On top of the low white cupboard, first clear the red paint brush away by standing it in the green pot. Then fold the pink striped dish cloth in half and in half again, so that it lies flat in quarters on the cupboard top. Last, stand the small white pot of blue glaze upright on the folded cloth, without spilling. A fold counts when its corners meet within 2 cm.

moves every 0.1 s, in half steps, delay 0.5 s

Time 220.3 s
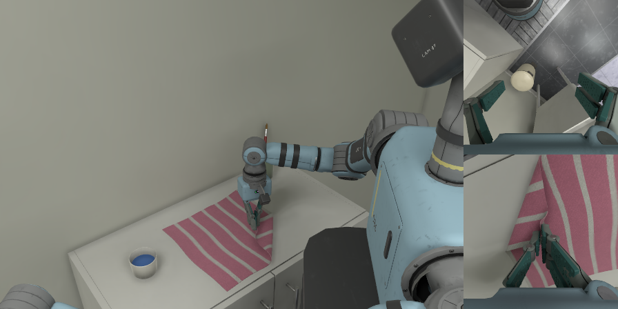C532 R510706490500600497406499465002e572650480 L434669337500600500487500401120e492625329

R423498436507460504500
R446498420504462501500
R463498409500460497500
R486500400497460497500
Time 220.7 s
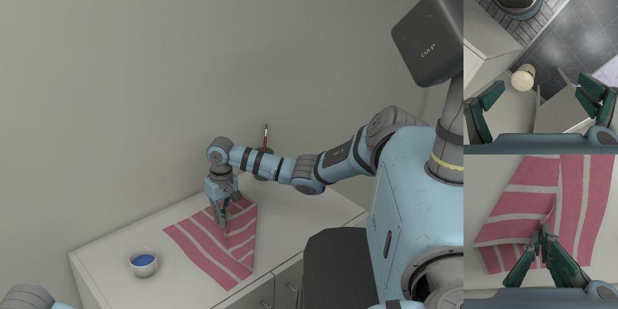C532 R487706491498600499420498440002e546652469 L434669337500600500487500401120e492625329

R505502399496460499500
R534506405494460497500
R558512414494462497500
R580516429496462499500
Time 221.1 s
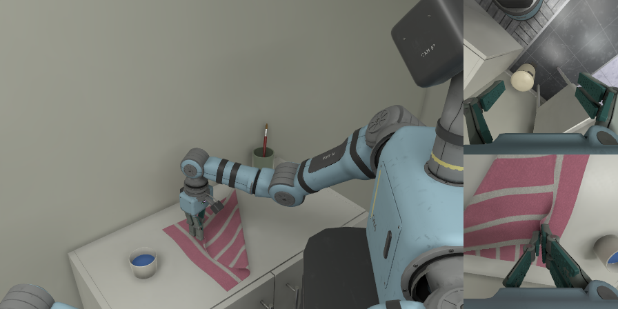C532 R471706475497600502443500418002e530651455 L434669337500600500487500401120e492625329

R590518448497464503500
R580518466499470504500
R559514479500478503500
R532508490500488500500
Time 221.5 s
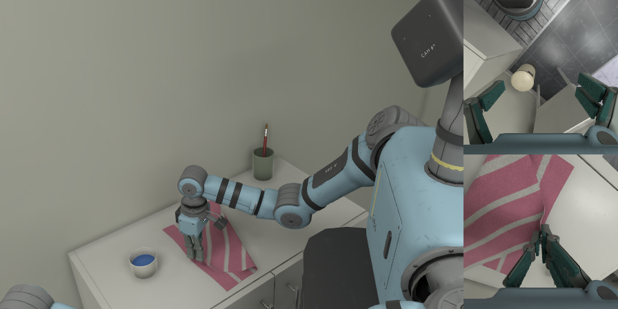C532 R477707455497600500469499405002e537661444 L434669337500600500487500401120e492625329

hold
hold
hold
R501500501
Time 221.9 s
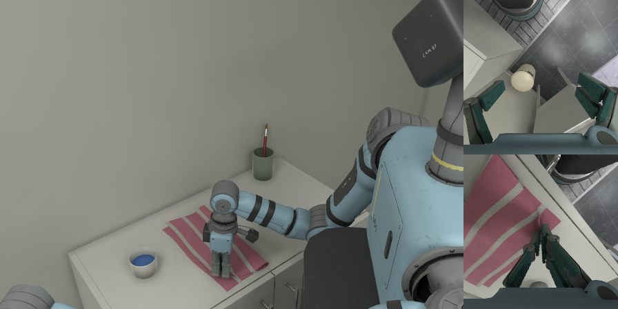C532 R492709446493600499490498400002e553670440 L434668337500600500487500401120e492625329

R503500500500500500528
hold
R500500500
hold
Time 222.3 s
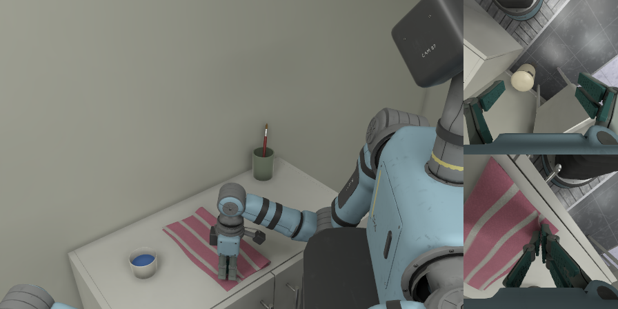C532 R494710446494600499492498400002e555670440 L434669337500600500487500401120e492625329

hold
hold
R500502500
R500506500
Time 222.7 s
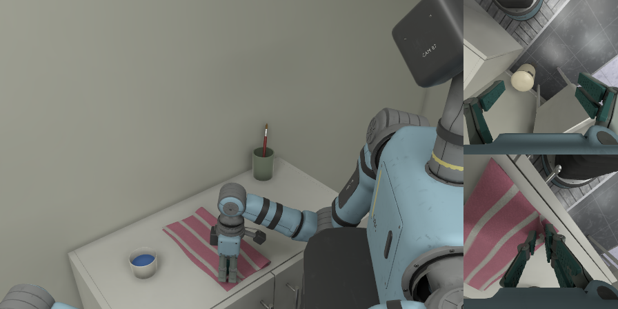C532 R494710446494600499492498400031e555670440 L434669337500600500487500401120e492625329

R501508490
R498506470
R496502455
R496500446
R499490455499494504500
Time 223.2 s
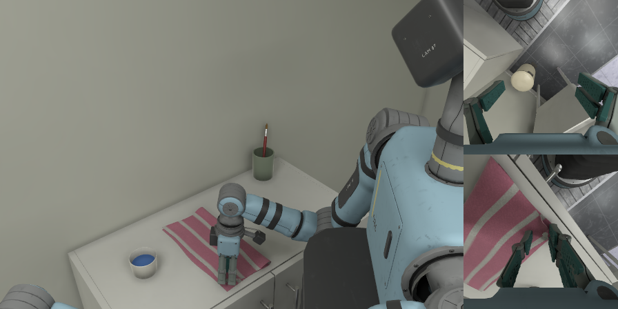C532 R494711446494600499492498400030e555670440 L434669337500600500487500401120e492625329

R501474476497480511500
R506464497496470516500
R510462513497468517500
R516470527500466514500
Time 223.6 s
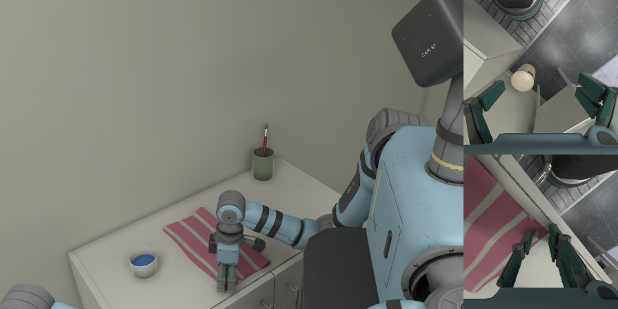C532 R493712438494600499492498400030e554671431 L434669337500600500487500401120e492625329

R520482539502464507500
R522492546503462500500
R522496549504462496500
R522496549506462494500
